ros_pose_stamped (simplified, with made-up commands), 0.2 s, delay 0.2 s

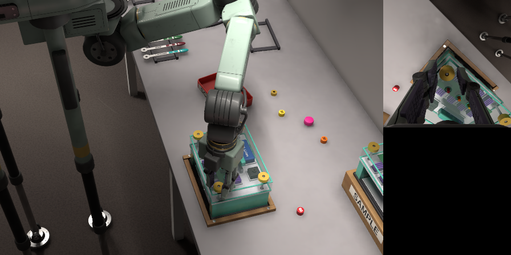R 391 -461 125, 0 0 -100, -66 75 0, 33. Base. Camera 110 -1181 1135, 20 66 -73, 96 -28 0
pose: {position: {x: 0.3914, y: -0.4605, z: 0.1254}, orientation: {x: -0.355, y: 0.935, z: 0.000, w: 0.001}}
gripper: {position: 0.0332}
base: {forward: 0.0000, left: 0.0000, turn_left: 0.000}

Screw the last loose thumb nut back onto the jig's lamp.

pose: {position: {x: 0.3913, y: -0.4605, z: 0.1256}, orientation: {x: -0.354, y: 0.935, z: 0.000, w: 0.001}}
gripper: {position: 0.0162}
